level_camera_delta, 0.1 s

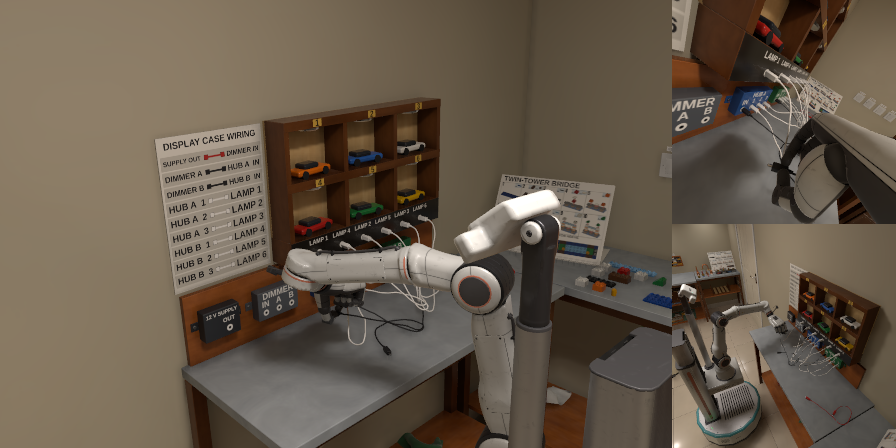R -23 719 1424, 5 96 27, 56 -25 79, 0, tips 24 52 154, 26 80 157, 9 64 89, -14 61 79, -31 59 72. Base. Camera 835, -1 31 95, 100 4 0

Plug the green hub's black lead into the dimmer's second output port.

R465519524522512504500t502516492i503483491m500500500r500500500l501501500 B500500500
